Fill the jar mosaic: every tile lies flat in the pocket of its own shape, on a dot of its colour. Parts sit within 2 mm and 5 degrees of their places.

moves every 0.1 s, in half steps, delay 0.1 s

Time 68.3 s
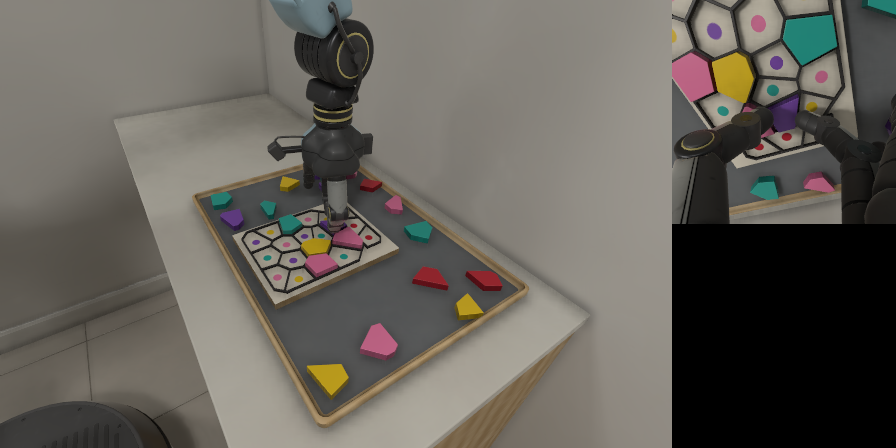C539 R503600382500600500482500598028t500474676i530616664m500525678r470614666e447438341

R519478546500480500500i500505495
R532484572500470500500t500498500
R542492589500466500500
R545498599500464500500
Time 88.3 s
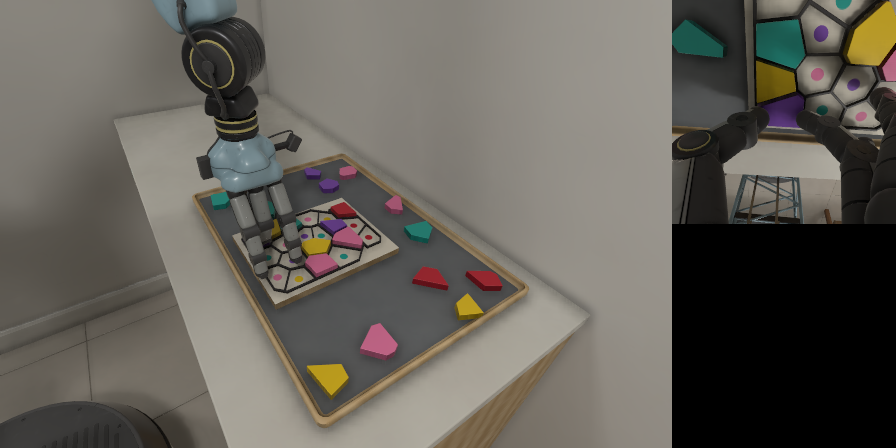C539 R468601372500600500556500417028t500472676i530595676m500523678r470595676e416429373

R500502500m500489496
hold
Rt500508498
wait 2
Rt500507498i500502499m500491497r500503499
R500498500t500502499i500514493m500497499r500515493
R499492502500498500500t500497500i500522487m500505500r500519490
R497484505500492500500t500495500i500519488m500508500r500521487
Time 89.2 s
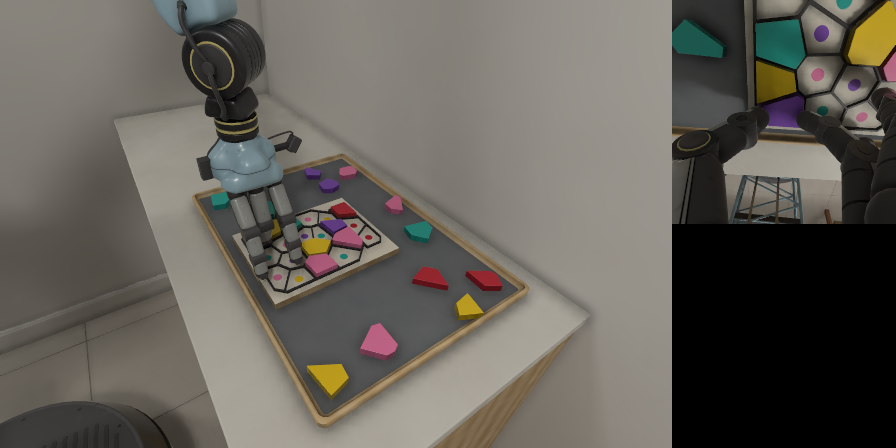C539 R468601372500600500556500417028t500472676i530599674m500524678r470599674e416429372

R484478523500470500500t500494500i500516489m500508500r500516489
R469476544500446500500t500496500i500511491r500511491
R452482571500424500500m500501500
R441488590500408500500
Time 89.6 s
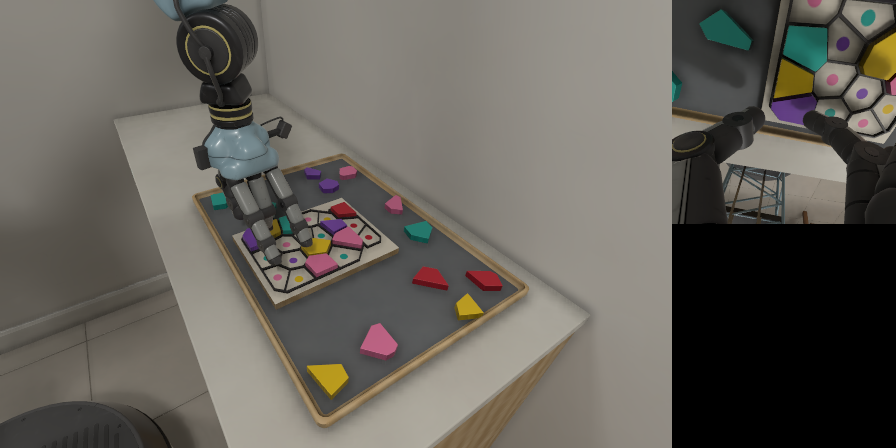C539 R465597376500600500572500431041t500467676i530622659m500531678r470621660e412425372

R435496598500400500500i500501499r500503497
R436500597500400500500
R444504583500410500500r500503497
R454506568500424500500r500504496
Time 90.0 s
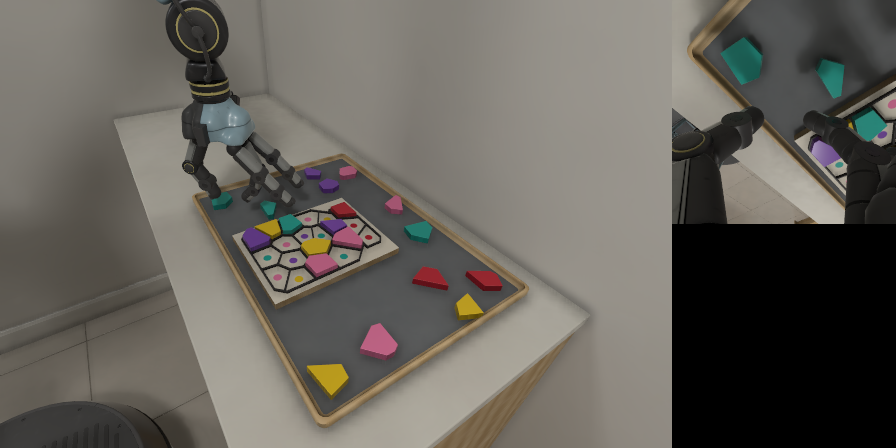C539 R452596396500600500600500494041t500466676i530625657m500531678r470622660e405423375

R470510545502448501500
R482510529502470501500
R492510511502486501500
R498508503
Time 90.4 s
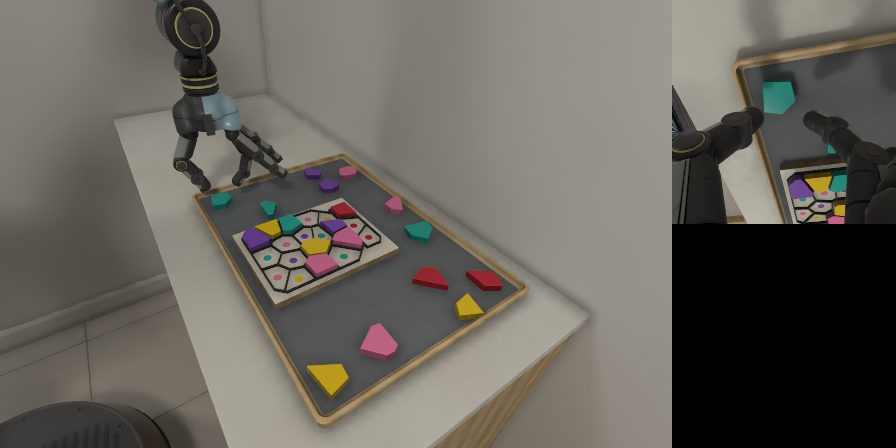C539 R445598407500600500593500536041t500466676i530625657m500531678r470622659e403425377

R501504498r500503497
hold
Rr500504496
hold
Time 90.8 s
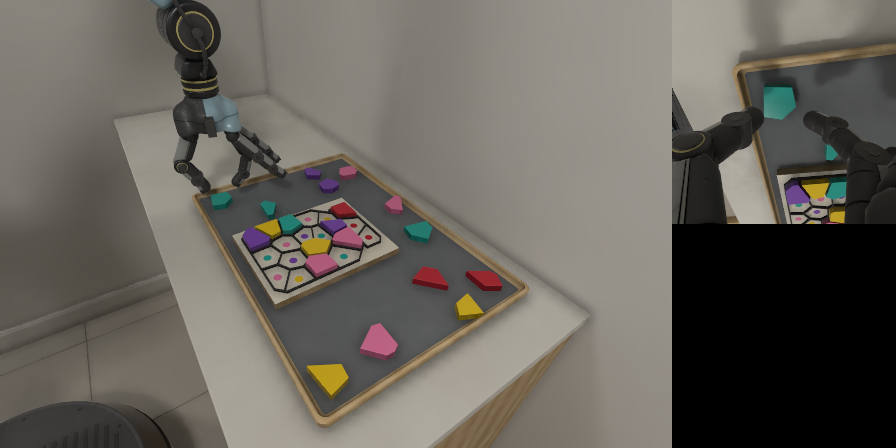C539 R445599408500600500593500538041t500466676i530625657m500531678r470621660e404426378

R501502498t500502500m500499500r500503497
R501512498t500505500m500496500
R500522500t500505500m500496500
R500526500t500505500m500496500
R500526500t500505500m500496500
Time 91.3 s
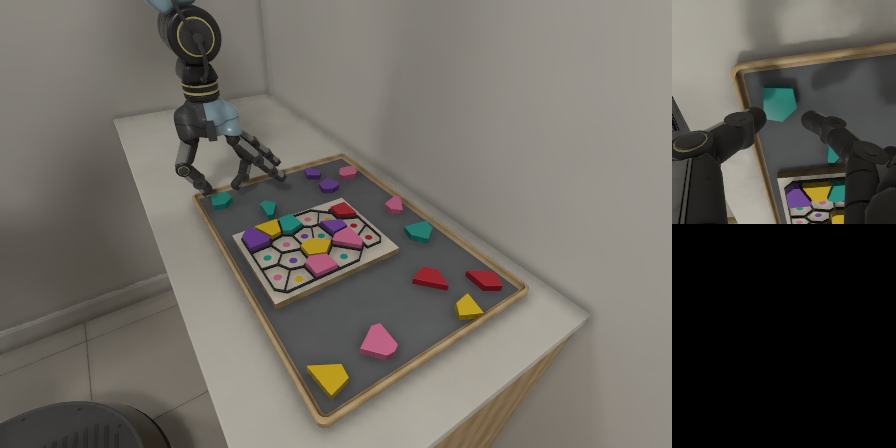C539 R445601408500600500593500538035t500470676i530625657m500528678r470620661e406427378

R500518500t500505500m500496500
R500510500t500505500m500496500
Rt500505500m500496500
Rt500505500m500496500
